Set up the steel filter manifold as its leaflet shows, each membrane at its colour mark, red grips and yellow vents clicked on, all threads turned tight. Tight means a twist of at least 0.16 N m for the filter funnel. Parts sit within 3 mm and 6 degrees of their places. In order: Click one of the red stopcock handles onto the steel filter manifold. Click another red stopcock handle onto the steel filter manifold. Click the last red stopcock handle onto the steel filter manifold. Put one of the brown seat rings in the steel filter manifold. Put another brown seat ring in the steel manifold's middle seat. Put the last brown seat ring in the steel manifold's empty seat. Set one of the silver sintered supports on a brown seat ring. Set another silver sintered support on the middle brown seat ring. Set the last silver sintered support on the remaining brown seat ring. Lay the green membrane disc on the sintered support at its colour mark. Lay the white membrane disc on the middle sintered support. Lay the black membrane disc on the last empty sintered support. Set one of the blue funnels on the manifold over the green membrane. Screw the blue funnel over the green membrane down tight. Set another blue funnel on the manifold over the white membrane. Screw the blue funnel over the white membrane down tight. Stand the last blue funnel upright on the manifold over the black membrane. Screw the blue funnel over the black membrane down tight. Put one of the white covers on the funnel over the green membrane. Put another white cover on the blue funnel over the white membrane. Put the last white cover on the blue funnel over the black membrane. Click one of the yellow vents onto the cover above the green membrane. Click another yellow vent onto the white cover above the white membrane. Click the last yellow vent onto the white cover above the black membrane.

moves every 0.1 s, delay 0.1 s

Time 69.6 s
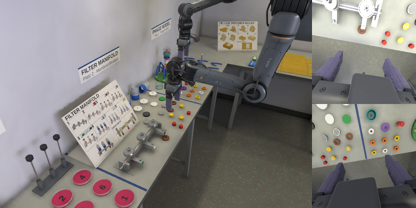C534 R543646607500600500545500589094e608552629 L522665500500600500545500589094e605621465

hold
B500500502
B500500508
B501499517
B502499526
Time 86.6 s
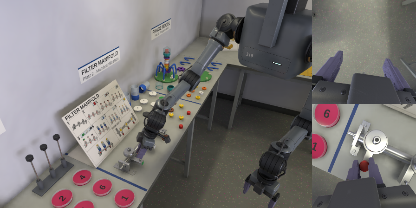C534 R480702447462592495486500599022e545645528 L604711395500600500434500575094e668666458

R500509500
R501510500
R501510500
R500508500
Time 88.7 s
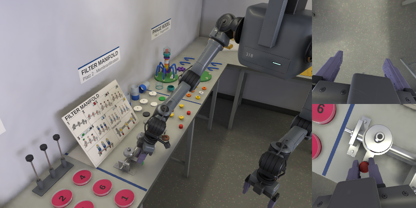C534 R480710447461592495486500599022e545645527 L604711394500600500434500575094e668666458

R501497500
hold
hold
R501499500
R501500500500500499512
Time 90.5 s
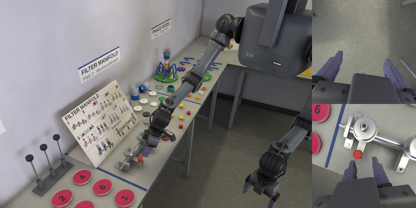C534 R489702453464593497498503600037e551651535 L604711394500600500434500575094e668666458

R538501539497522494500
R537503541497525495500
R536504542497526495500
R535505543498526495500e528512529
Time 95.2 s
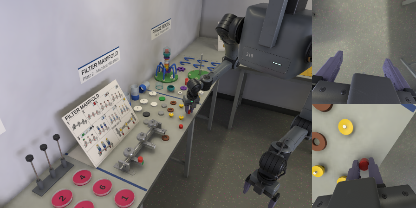C534 R551716557496598519597500524022e621648604 L604711395500600500434500575094e668666458

R471482460499483499500e467523479
R470487457498481499500e466523473
R470490457498479499500e468521469
R469492457499478499500
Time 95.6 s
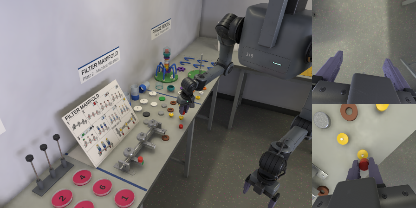C534 R539708540493599516588499548022e607657596 L604711394500600500434500575094e668666458

R469494456499477500500
R469495455498477500500
R469496456499476500500
R469497456499476501500
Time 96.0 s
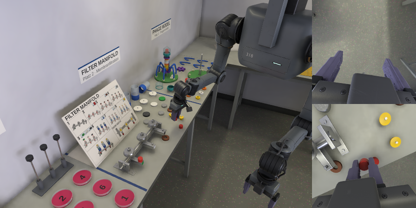C534 R526705520489599511566499575022e593664580 L604711395500600500434500575094e668666458

R469498456499477501500
R469498456500478502500
R469498456500479502500
R469499457500480502500
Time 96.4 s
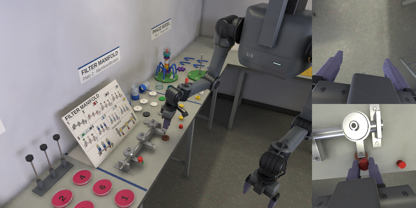C534 R512704500484599506535500593022e580665563 L604711394500600500434500575094e668666458

R470500458500482502500
R474500463500485501500
R479499469500489501500
R485499479500493501500
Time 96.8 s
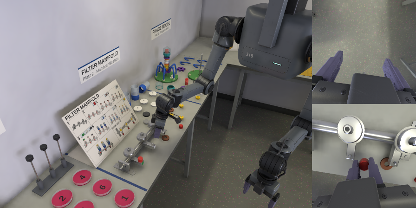C534 R499703482482598502508500600022e569662548 L604711394500600500434500575094e668666458

R491500489500497501500
R496500495
hold
hold
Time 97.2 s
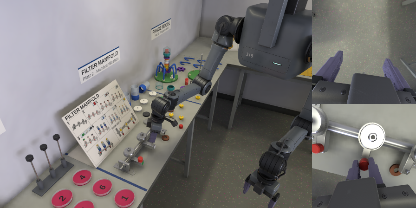C534 R495703475480598501502500600022e564660543 L604711395500600500434500575094e668666458

R501501501500499500500
hold
R500500500500500500500
R500500500
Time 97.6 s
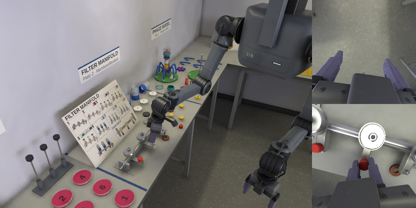C534 R495703475480598500501500600022e564660543 L604711395500600500434500575094e668666458

R500504500
R500508500
R500510500
R500510501
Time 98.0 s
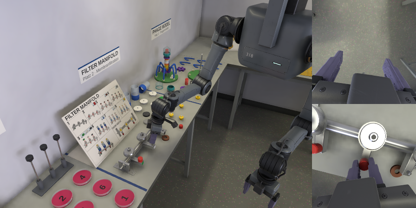C534 R495706475480598500501500600022e564660544 L604711395500600500434500575094e668666458

R500508501
R500505500
hold
hold
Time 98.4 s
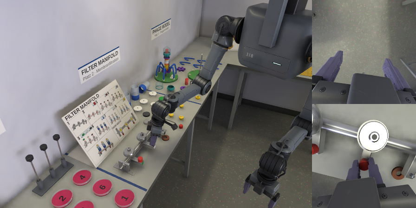C534 R495709475480598500501500600022e564660544 L604711394500600500434500575094e668666458

hold
R500506500
R500511500
R500512500
R500515501
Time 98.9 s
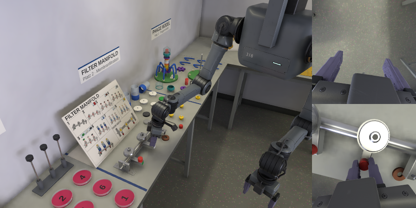C534 R495710475480598500501500600022e564660544 L604711394500600500434500575094e668666458

R500517501
R501517501
R501516501
hold
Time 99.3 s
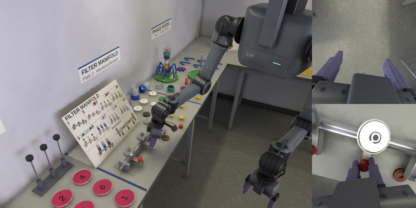C534 R495711475480598500501500600023e564660544 L604711395500600500434500575094e668666458

hold
R502510501
R502505501
R502501501
R502498501
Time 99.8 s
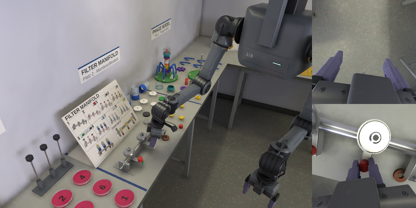C534 R495711475480598500501500600022e564661544 L604711394500600500434500575094e668666458

R502497500
hold
hold
R502498500
R502500500500500499512
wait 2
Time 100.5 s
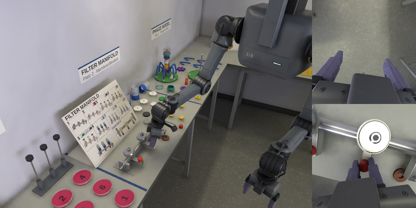C534 R495711475480598500502500600022e564660544 L604711394500600500434500575094e668666458

hold
R501500500
hold
hold
R500496500
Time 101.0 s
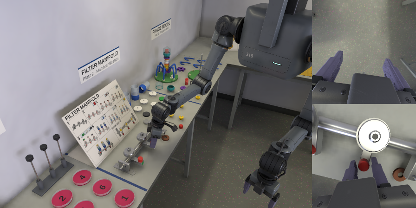C534 R495711475480598500501500600034e564660544 L604711394500600500434500575094e668666458

R501490501
R503479504500502500503
R508471510499504499500
R518475520498507497500
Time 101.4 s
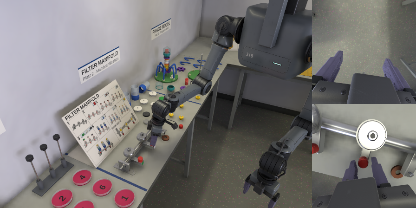C534 R495708476480598500502500600034e565661544 L604711394500600500434500575094e668666458

R527485530498510496500
R532497535499512496500e533510520
R533505537499513496500e535509522
R532511536499514495500e536506523
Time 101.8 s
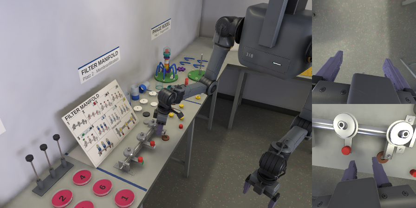C534 R506699488485599500517503599037e576665551 L604711395500600500434500575094e668666458

R532514535498514495500e536504523
R531516534499514495500e536502522
R531517535499514495500e536499521
R530517534499513495500e537497520
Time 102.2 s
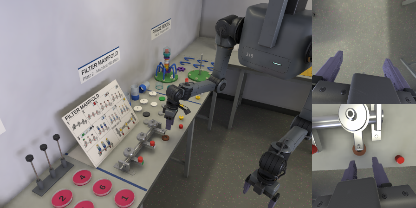C534 R520704504492600500537503593037e592667561 L604711395500600500434500575094e668666458

R530516533500512496500e536495517
R526513529500510497500
R522510524500507498500
R515506516500504498500
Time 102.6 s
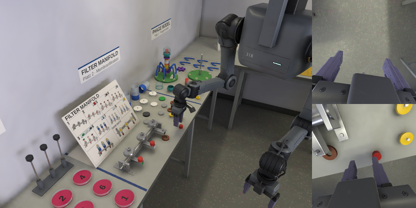C534 R533711519499600500554501584037e608664569 L604711395500600500434500575094e668666458

R508502510500502499500
R503501504
hold
R500500500
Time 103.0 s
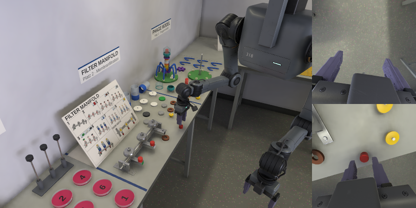C534 R537713524500600499557500582037e614663571 L604711394500600500434500575094e668666458

hold
R500501500
R500507500
R500513500
R500516500
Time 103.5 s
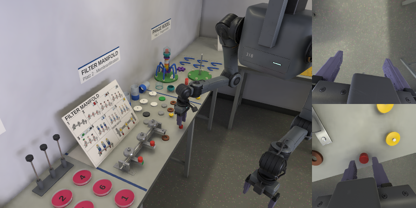C534 R537715524500600500557500582037e614663571 L604711394500600500434500575094e668666458

R500517500
R500513500
R500508499
hold
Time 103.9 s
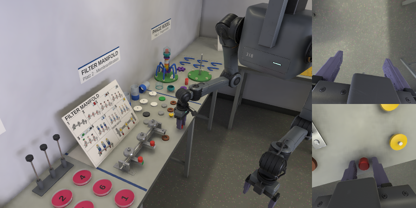C534 R537721524500600500557500582037e614663571 L604711394500600500434500575094e668666458

R500501500
R500500500501500500475
hold
hold
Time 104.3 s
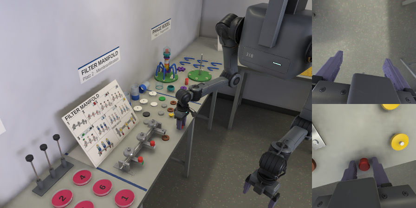C534 R537722524500600500557500582037e614663572 L604711394500600500434500575094e668666458

hold
hold
hold
hold
